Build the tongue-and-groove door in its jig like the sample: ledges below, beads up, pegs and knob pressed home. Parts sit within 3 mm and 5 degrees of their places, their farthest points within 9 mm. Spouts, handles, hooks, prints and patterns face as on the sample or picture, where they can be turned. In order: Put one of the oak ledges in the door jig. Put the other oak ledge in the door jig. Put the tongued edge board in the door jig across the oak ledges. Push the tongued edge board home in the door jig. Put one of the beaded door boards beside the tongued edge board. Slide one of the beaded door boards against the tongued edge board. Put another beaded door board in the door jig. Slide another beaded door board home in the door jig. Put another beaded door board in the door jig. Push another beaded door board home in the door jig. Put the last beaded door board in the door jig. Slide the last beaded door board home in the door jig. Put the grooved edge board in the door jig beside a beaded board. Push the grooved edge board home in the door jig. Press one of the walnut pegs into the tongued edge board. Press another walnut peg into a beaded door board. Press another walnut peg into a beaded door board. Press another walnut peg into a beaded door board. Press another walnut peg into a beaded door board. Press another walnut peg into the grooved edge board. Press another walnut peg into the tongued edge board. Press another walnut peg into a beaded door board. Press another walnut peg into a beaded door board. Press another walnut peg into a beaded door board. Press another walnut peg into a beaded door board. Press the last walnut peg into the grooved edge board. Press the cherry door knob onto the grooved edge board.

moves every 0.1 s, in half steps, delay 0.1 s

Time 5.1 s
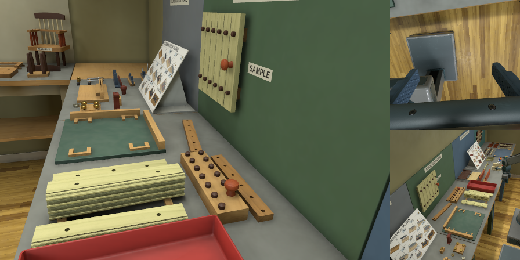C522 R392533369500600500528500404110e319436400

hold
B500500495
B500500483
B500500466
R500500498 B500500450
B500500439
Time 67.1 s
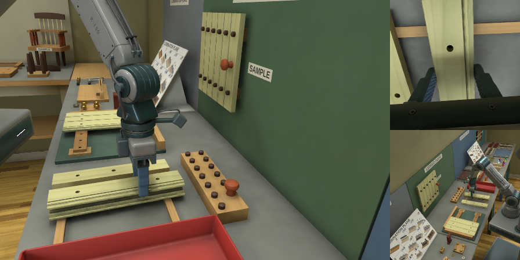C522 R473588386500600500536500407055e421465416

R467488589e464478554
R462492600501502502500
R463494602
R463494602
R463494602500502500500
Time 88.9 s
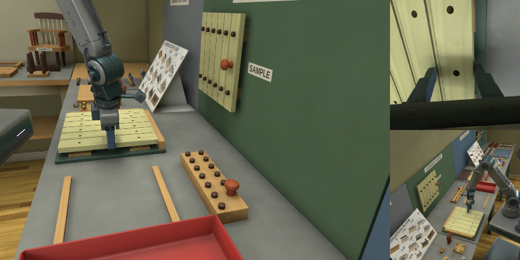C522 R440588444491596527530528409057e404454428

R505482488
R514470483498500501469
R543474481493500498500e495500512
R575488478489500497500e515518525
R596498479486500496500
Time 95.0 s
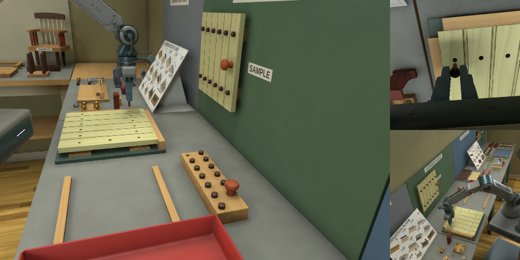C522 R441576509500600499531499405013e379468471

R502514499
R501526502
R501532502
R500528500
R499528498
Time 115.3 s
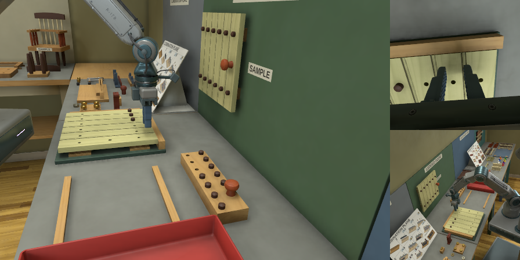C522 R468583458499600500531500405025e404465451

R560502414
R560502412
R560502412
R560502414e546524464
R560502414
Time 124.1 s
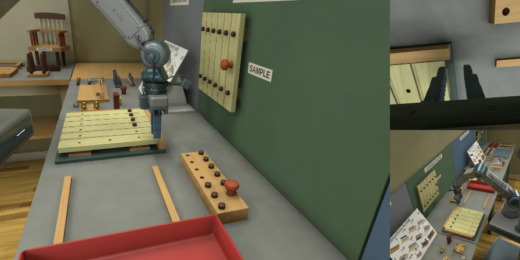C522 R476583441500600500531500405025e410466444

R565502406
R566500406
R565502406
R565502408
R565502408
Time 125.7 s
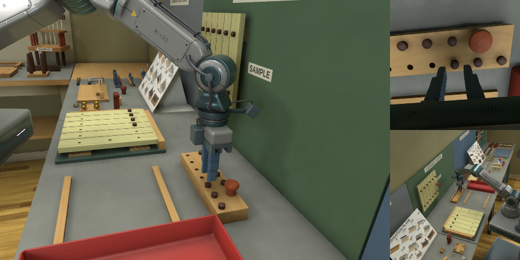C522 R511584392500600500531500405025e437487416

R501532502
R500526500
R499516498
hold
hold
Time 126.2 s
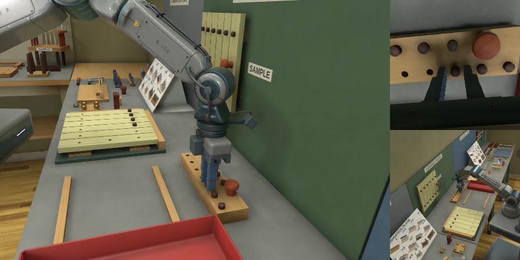C522 R511591392500600500531500405025e438489416

R500498500500500500475
hold
R500500500
hold
R500498500
R500488500
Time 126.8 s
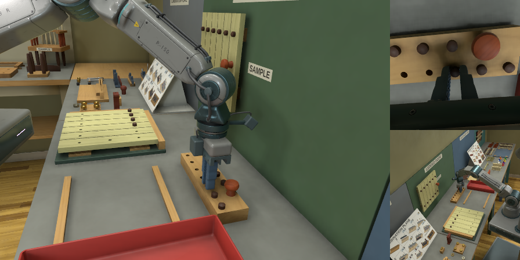C522 R511591392500600500531500405013e438489416

R500476500
R498464501
R497456503
R488454516
R473458535
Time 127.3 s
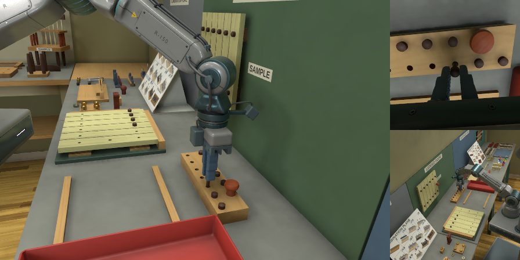C522 R511582392500600500531500405013e435484417

R455474559
R441490577e455454555
R435498585
R433498586
R433498584
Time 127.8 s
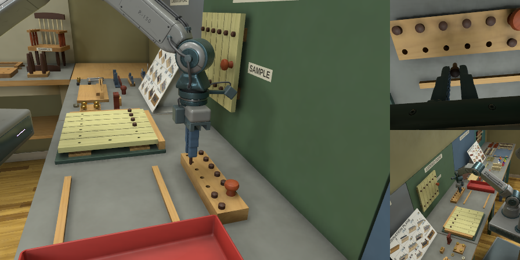C522 R499578408500600500531500405013e426474427

R433498586
R435498585
R435498585
R433498586e448476542
R433498586e448480542
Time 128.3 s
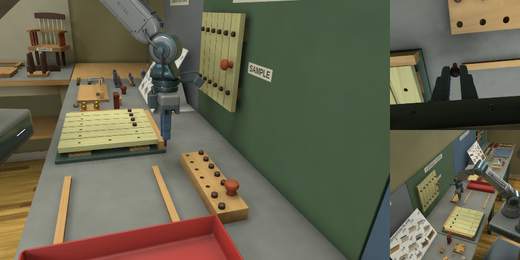C522 R481577430500600499531499405013e412464438

R433498586e448480536
R435498583e449482531
R438498580e453486530
R444500574e458490527
R456500556e468492520
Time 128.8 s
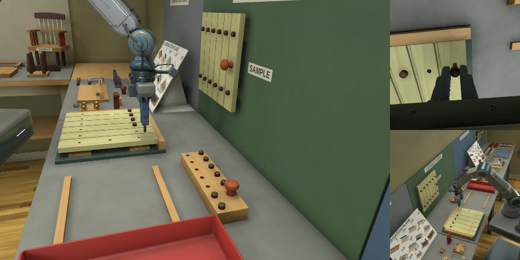C522 R462577455500600499531499405013e396459449

R469498538e479496512
R485498519e489498505
Re496500501
hold
hold
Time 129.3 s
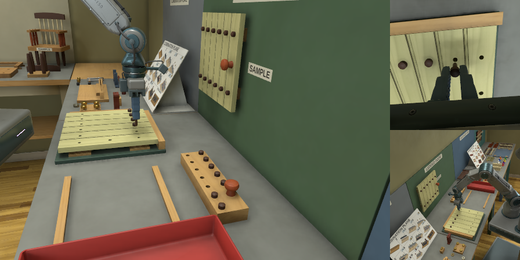C522 R456576462500600499531499405013e393458451

R502512499
R500524500
R500530500
R500528500
R500528500
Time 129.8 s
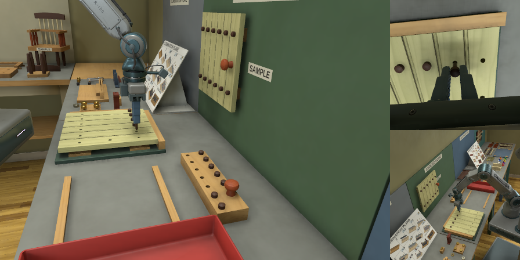C522 R457581462500600499531499405013e395460452

R500530500
R500526500
R500522500
R500522500
R500524500
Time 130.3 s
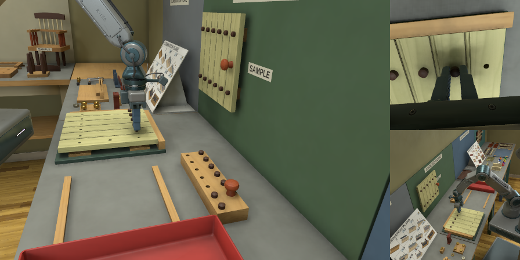C522 R457587462500600500531500405013e398463453

R500516500
hold
hold
R500506500
R500500500
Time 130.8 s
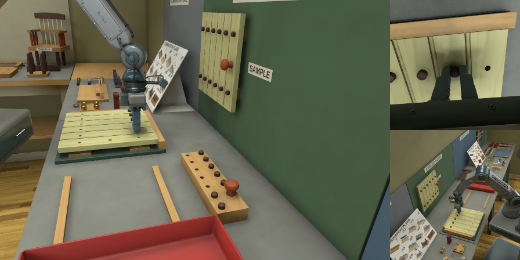C522 R457587462500600500531500405013e398463453

hold
R500498500500500500512
hold
hold
R500500500
R500498500
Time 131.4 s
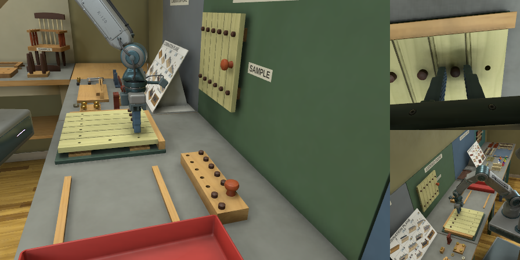C522 R457587462500600499531499405025e398463453

R501482498
R507466488
R528472459
R551490431e534504474
R562502413e547514470
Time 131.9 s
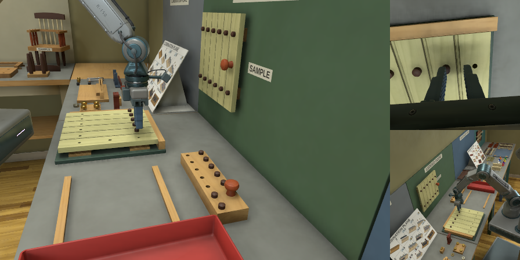C522 R462582454500600499531499405025e400461449

R564504411e550516465
R565502408e553518462
R565502408e553520460
R566502410e550522458
R563502409e550526458
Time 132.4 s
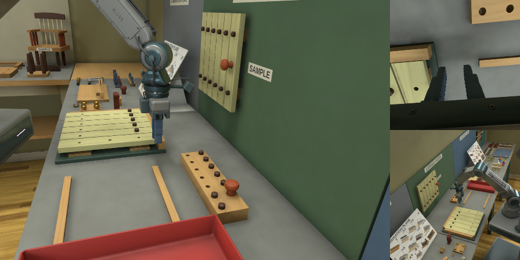C522 R480583430499600500531500405025e414466439

R565502408e550528456
R565502408e549532455
R566502410
R566502410
R564502411
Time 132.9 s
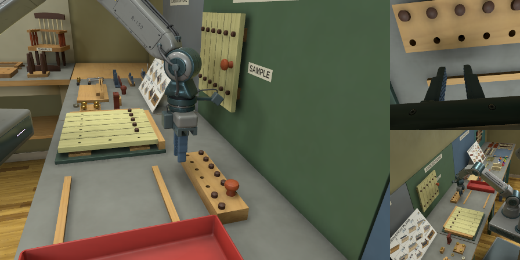C522 R496583408499600500531500405025e425473429

R563502409
R562502413
R556502419
R542500438
R530500458
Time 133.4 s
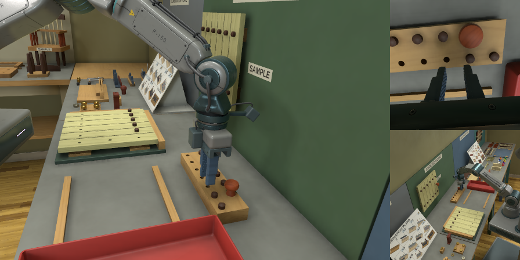C522 R512584386499600500531500405025e436486414

R515500481
R505500494
hold
hold
R501514502
R501528502
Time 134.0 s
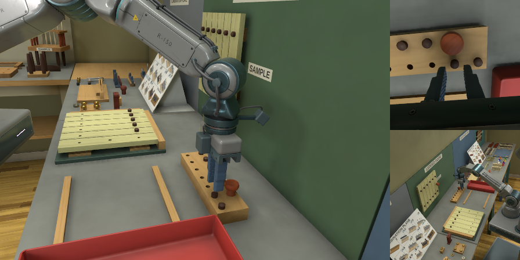C522 R514584382500600500531500405025e439490409

R501532502e508518506
R502526499
R500516500
hold
hold
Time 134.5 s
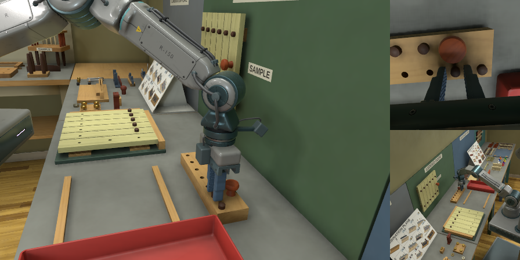C522 R515591382500600500531500405025e440493410

R500500500500500500475
R500500500
hold
hold
R500498500
R500488500
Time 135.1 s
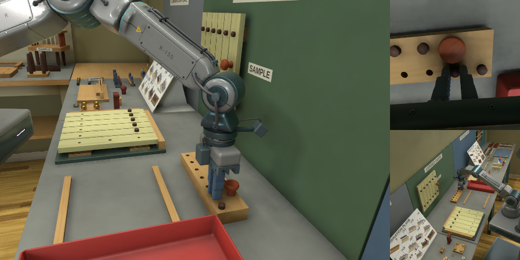C522 R514591382500600500531500405013e440493410

R500476500
R500462500
R499456502
R488454516
R472458533
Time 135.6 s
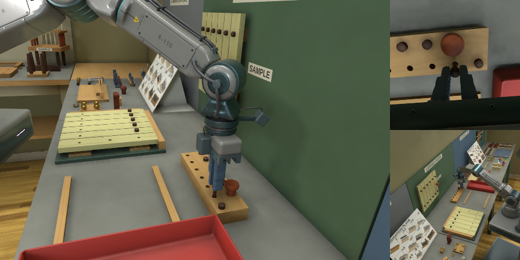C522 R515584383500600500531500405013e439489410

R454474557
R442490573
R436498581e455450559
R435498583
R433498584
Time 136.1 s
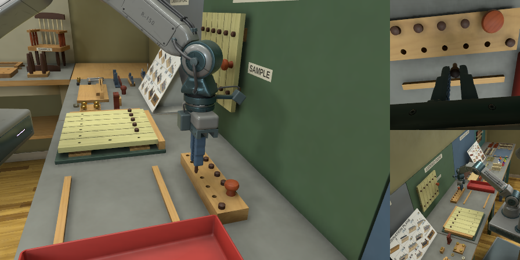C522 R502578398500600500531500405013e429476421

R434498582
R434498582
R435498583
R435498583
R435498583e449474540
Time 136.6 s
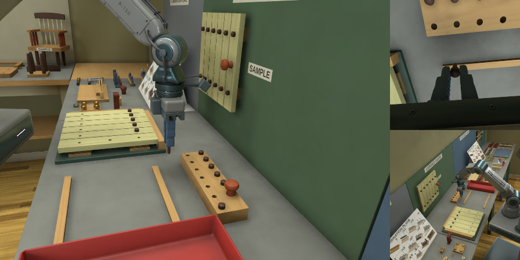C522 R484577420500600499531499405013e415465433

R434498582e449478540
R436498581e450478535
R439498578e453480530
R443498571e456484527
R455500555
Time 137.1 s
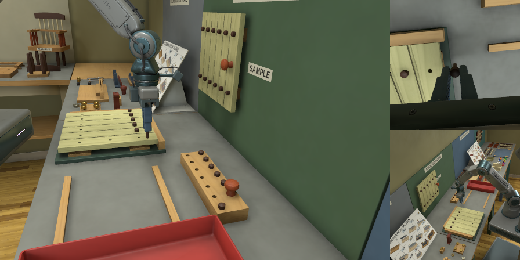C522 R467576441500600499531499405013e402458442

R471500537
R487500518
hold
hold
hold
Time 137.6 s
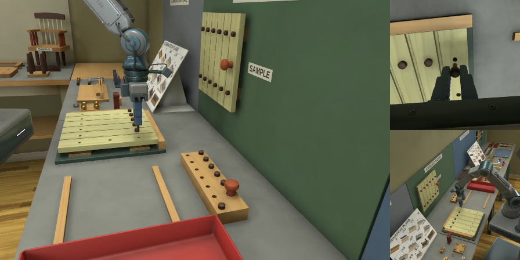C522 R460576450500600499531499405013e397457445

R502512499
R502524499
R502530501
R500528500
R500528500
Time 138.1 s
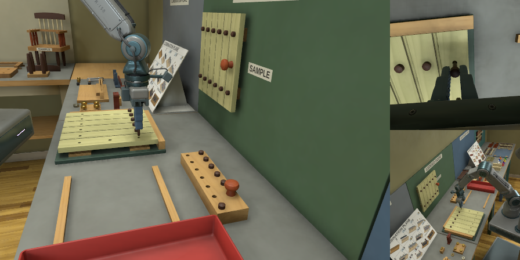C522 R461581450500600499531499405013e400460447

R500528500
R500526500
R500522500
R500520500
R500520500
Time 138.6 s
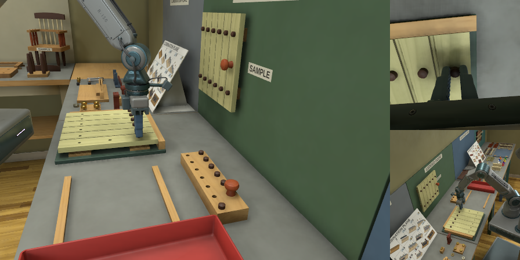C522 R460586450500600499531499405013e402462448

R500516500
hold
hold
R500508500
R500500500
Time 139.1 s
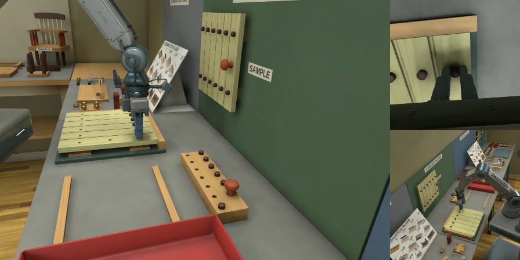C522 R461587450500600500531500405013e403462448

hold
R500498500500500500512
hold
hold
R500500500
R500498500
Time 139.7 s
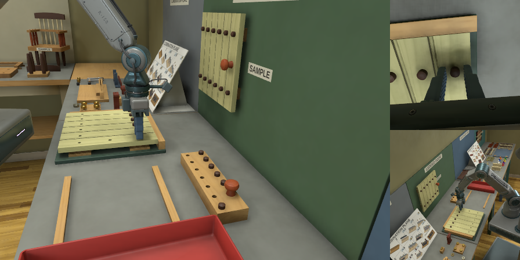C522 R461587450500600499531500405025e403462447

R501482498
R507466490
R527472463
R549490432e530508475
R561502416e545518468
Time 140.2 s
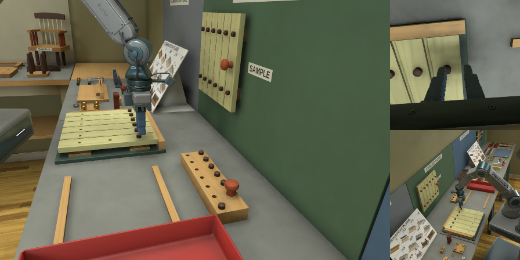C522 R464582445500600499531500405025e402460445

R564502413e550520463
R564502411e551522460
R564504411e551524460
R564502411e550528458
R564500411e548530457
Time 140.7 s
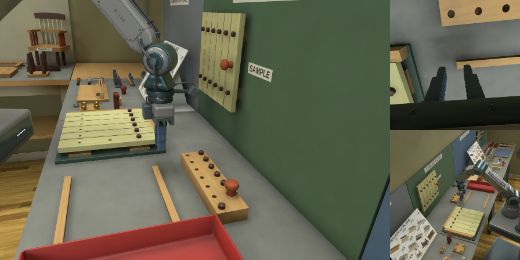C522 R483583419499600500531500405025e418467433

R564502411
R566502412
R566502412
R564502411
R564502411
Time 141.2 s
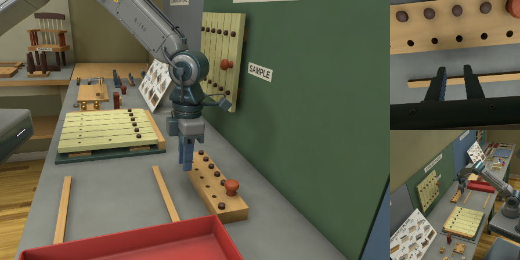C522 R501583396499600500531500405025e430478420

R564502413
R561502416
R555502424
R542500442
R528500461
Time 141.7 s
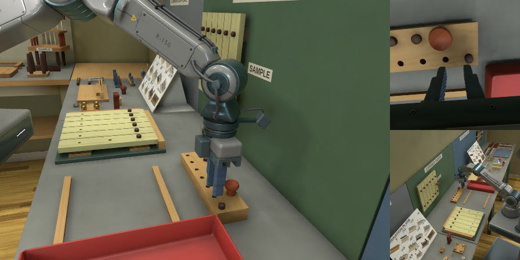C522 R516584375499600500531500405025e440492404

R515500481
hold
R500500500
hold
R500502500
R500514500e502508508
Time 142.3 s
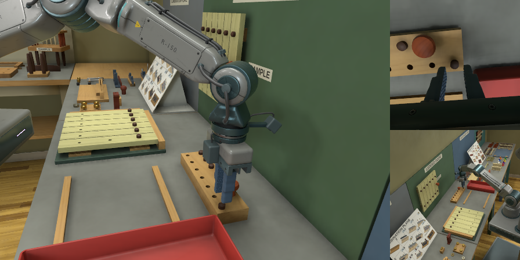C522 R518584373500600500531500405025e441494402

R501526502
R501530502
R500526500
R500516500
hold
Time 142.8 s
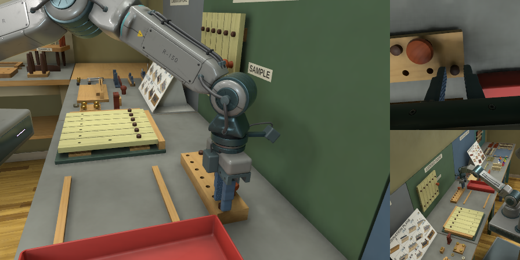C522 R518590373500600500531500405025e442497403

hold
R498500501500500500475
hold
R500500500
hold
